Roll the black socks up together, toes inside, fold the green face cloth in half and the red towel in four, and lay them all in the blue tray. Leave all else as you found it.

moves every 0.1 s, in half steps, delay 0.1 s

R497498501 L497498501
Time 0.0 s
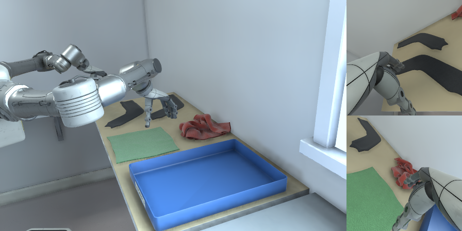C522 R478612522500600500573500568104t509490633i525612635m507613635r489613631e439557420 L399608615500600500427500432104t509510633i525388635m506387635r489387631e315574658

R497496501 L498496499
R496488498e504496502 L498490499e502494501
R496480498e504488502 L496482500e501486503
R496474500e503480504 L496474500e500476500
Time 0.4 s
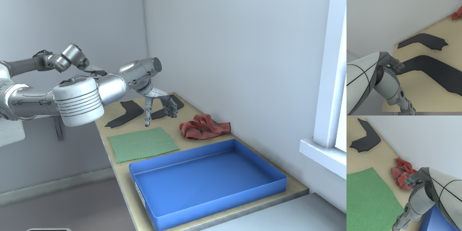C522 R478611522500600500573500568104t509490633i525612635m507613635r489613631e439556420 L399606615500600500427500432104t509510633i525388635m506387635r489387631e315573657

R497468501e503476504 L496468500e500470500
R498458499e503472504 L498460499e503466499
R496454498e504470502 L498456499e503464499
R496454498e504466502 L498454499e501460498
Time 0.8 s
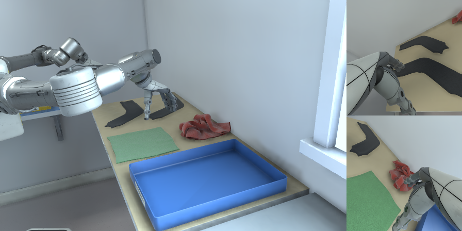C522 R478604522500600500573500568104t509490633i525612635m507613635r489613631e439550420 L399599615500600500427500432104t509510633i525388635m506387635r489387631e315566658

R497454501e505462504 L497456501e500458500
R497458501e505466504 L496460500e500462500
R497458501e503468504 L496460500e501464498
R498464499e504474502 L497464501e500468500
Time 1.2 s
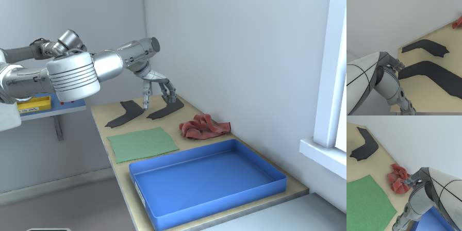C522 R478594522500600500573500568104t509490633i525612635m507613635r489613631e439541420 L399590615500600500427500432104t509510633i525388635m506387635r489387631e315557658

R498462499e504472502 L497462501e500466500
R496462498e504470502 L498462499e500464500
R496458500e504466502 L496458498e501462498
R496456500e505462504 L496456500e500460500
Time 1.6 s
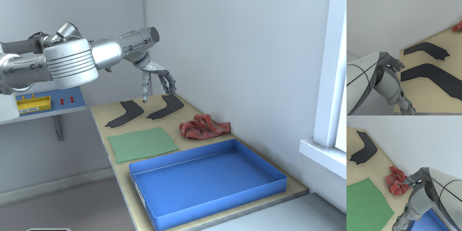C522 R478586522500600500573500568104t509490633i525612635m507613635r489613631e439533420 L399582615500600500427500432104t509510633i525388635m506387635r489387631e315549658

R497456501e505462504 L497456501e500460500
R497458501e505466504 L497460501e500462500
R498458499e504468502 L498460499e500462500
R496456498e504466502 L496456500e500460500
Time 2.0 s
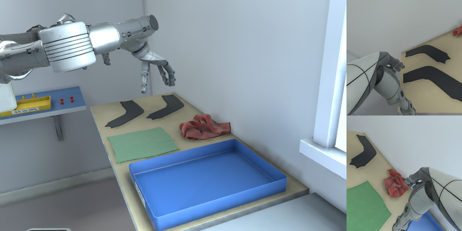C522 R478577522500600500573500568104t509490633i525612635m507613635r489613631e439524420 L399573615500600500427500432104t509510633i525388635m506387635r489387631e315541658

R496452500e504464502 L496454500e501458498
R496454500e505464504 L496456500e500458500
R496458500e505466504 L497460501e500460500
R498456499e503466504 L498458499e501462498
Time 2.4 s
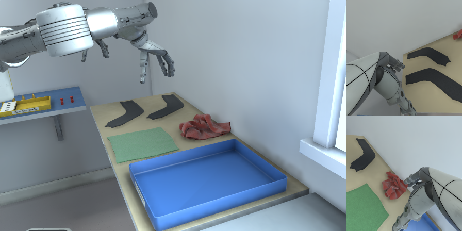C522 R478568522500600500573500568104t509490633i525612635m507613635r489613631e439515420 L399564615500600500427500432104t509510633i525388635m506387635r489387631e315531658

R498460499e503470504 L498460499e501466498
R497466501e505474503 L496466500e500470500
R496464500e505470503 L496462500e500464500
R496454500e504462502 L496454500e500456500
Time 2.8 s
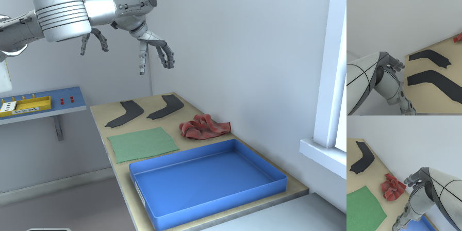C522 R478560522500600500573500568104t509490633i525612635m507613635r489613631e439507420 L399556615500600500427500432104t509510633i525388635m506387635r489387631e315523658

R496454498e503464504 L496456500e500458500
R496462498e505472504 L496464500e503468499
R497462501e505472503 L498464499e503468499
R497456501e505466504 L498458499e503460499
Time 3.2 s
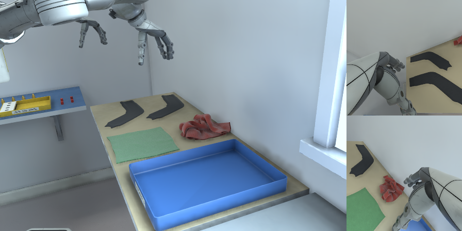C522 R478552522500600500573500568104t509490633i525612635m507613635r489613631e439498420 L399547615500600500427500432104t509510633i525388635m506387635r489387631e315515658

R496460500e505470504 L497462501e500464500
R496462500e505472503 L496462500e500466500
R496458500e505466503 L496458500e500460500
R496456498e505462504 L496456500e500458500
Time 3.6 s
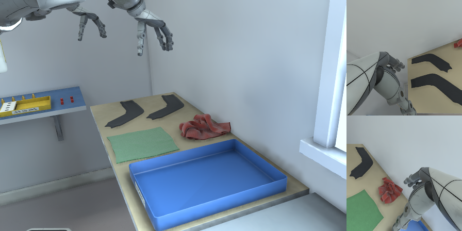C522 R478543522500600500573500568104t509490633i525612635m507613635r489613631e439490420 L399539615500600500427500432104t509510633i525388635m506387635r489387631e315506658

R496460498e505464504 L496462500e500462500
R496468500e505470504 L496468500e500468500
R497476501e505482504 L498476499e501476498
R497484501e505494503 L497486501e503488499
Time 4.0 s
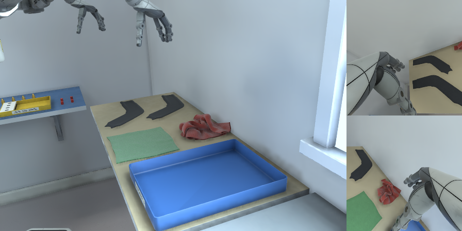C522 R478536522500600500573500568104t509490633i525612635m507613635r489613631e439481420 L399531615500600500427500432104t509510633i525388635m506387635r489387631e315498658

L497492501
hold
R496496498
hold
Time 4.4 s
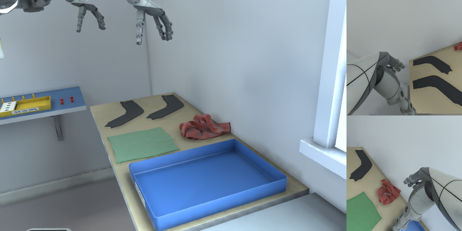C522 R478535522500600500573500568104t509490633i525612635m507613635r489613631e439479420 L399530615500600500427500432104t509510633i525388635m506387635r489387631e315496658

hold
hold
B504504496
B512512488
B521520480
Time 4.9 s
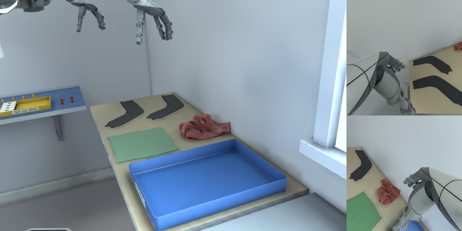C522 R478535521500600500574500568104t509490633i525612635m507613635r489613631e439479420 L400530615500600500426500432104t509510633i525388635m506387635r489387631e316496658

R497498512 B529527473
B536534466
L498500506 B542539461
B546542457
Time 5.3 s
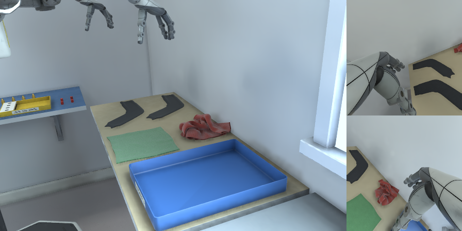C522 R480535525500600500579500562104t509490633i525612635m507613635r489613631e434480427 L409530625500600500421500438104t509510633i525388635m506387635r489387631e328496674

B548543455
B547543456
B546542457
B543540459
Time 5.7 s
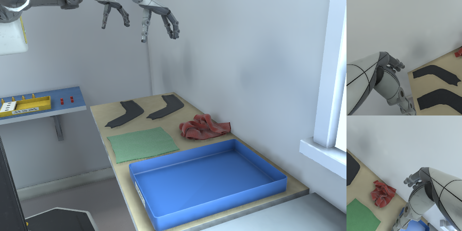C522 R484535530500600500586500551104t509490633i525612635m507613635r489613631e424479438 L427530638500600500414500449104t509510633i525388635m506387635r489387631e353496696

B538535464
B531530470
B524523477
B515515485
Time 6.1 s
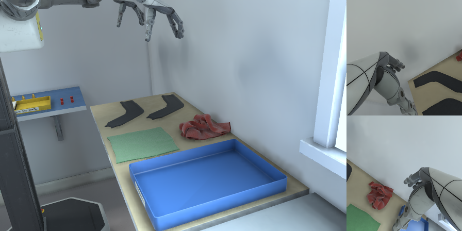C522 R488535533500600500591500541104t509490633i525612635m507613635r489613631e418479448 L443530647500600500409500459104t509510633i525388635m506387635r489387631e376496713

B507506494
hold
hold
hold
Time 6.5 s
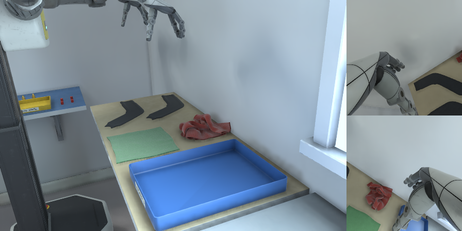C522 R488534534500600500592500538104t509490633i525612635m507613635r489613631e416478451 L446530649500600500408500462104t509510633i525388635m506387635r489387631e382496717

hold
hold
hold
hold
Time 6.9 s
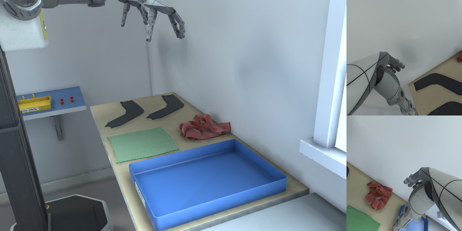C522 R489535533500600500592500538104t509490633i525612635m507613635r489613631e417479451 L447530648500600500408500461104t509510633i525388635m506387635r489387631e382496717

hold
hold
E501501
E515511
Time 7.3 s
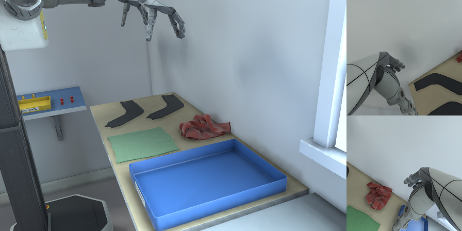C522 R488535533500600500592500539104t509490633i525612635m507613635r489613631e417479451 L446530648500600500408500461104t509510633i525388635m506387635r489387631e382496717

E538528
E559543
E562545
E545532
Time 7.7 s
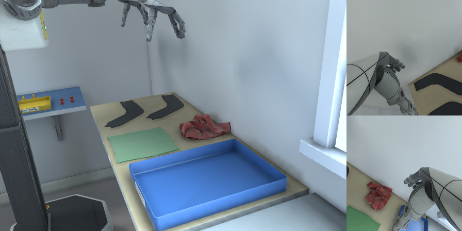C522 R489535533500600500592500538104t509490633i525612635m507613635r489613631e417479451 L447530648500600500408500461104t509510633i525388635m506387635r489387631e382496717

hold
hold
hold
hold
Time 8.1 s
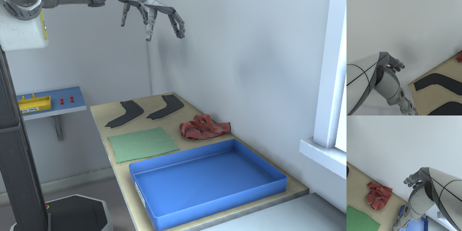C522 R489535533500600500592500538104t509490633i525612635m507613635r489613631e417479451 L446530648500600500408500461104t509510633i525388635m506387635r489387631e382496717

hold
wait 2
R495500507502500501500
R492506519507500503500
R489512537517500505500
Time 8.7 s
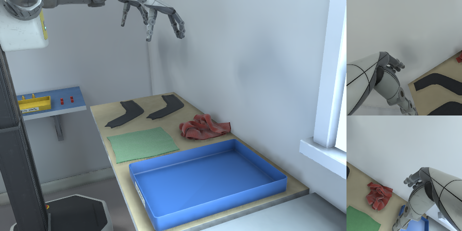C522 R488535534499600501592500539104t509490633i525612635m507613635r489613631e417479451 L446530648500600500408500461104t509510633i525388635m506387635r489387631e382496717

R484518554527498509500
R478522569534498512500
R472524584543502516500
R467520597552504521500
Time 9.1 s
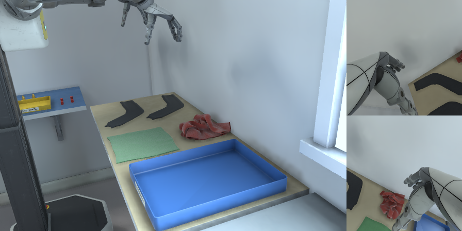C522 R485539548491597522592499539104t509490633i525612635m507613635r489613631e420487452 L447530648500600500408500461104t509510633i525388635m506387635r489387631e382496717

R464514604560506527500
R463504608567510532500
R463492606576514537500
R469480597582518542500
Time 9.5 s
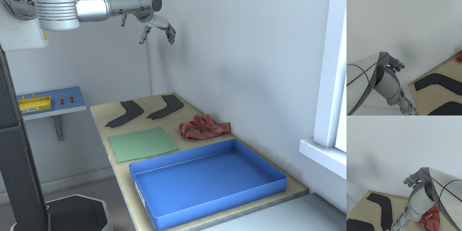C522 R477541572475574563594503534104t509490633i525612635m506613635r489613631e423504454 L447530648500600500408500461104t509510633i525388635m506387635r489387631e382496717

R479470582586524548500
R492464562591530557500
R509464536593534564500
R527470507597540570500
